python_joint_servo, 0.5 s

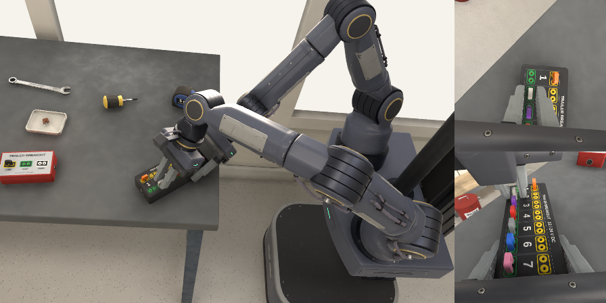R joints -31 40 -17 105 141 23 20, 595 28 19, 70 54 -46, 61 -79 0, 70. L joints -15 51 18 60 120 -75 79, 651 96 54, 38 29 -88, 61 -79 0, 15. Torso joints 371. Camera 599 616 914, -10 -58 -81, -99 0 12
right.servo_j([-0.536, 0.704, -0.303, 1.839, 2.455, 0.394, 0.350])
right.gripper.move(0.070)
left.servo_j([-0.261, 0.888, 0.314, 1.055, 2.090, -1.305, 1.380])
left.gripper.move(0.015)
torso.move(0.371)

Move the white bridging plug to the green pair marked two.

right.servo_j([-0.533, 0.712, -0.300, 1.836, 2.451, 0.385, 0.353])
right.gripper.move(0.060)
left.servo_j([-0.273, 0.890, 0.316, 0.998, 2.091, -1.343, 1.342])
